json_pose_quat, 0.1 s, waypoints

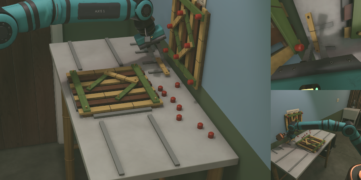R 1090 -23 42, 36 -15 -92, -85 34 -39, 23. Camera 56 -1249 853, 52 68 -52, 81 -58 4
{"arm": {"position": [1.090, -0.023, 0.042], "rotation": [0.111, -0.548, 0.812, -0.165], "gripper": 0.023}}

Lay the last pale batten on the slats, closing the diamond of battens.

{"arm": {"position": [1.099, -0.026, 0.019], "rotation": [0.111, -0.551, 0.811, -0.161]}}
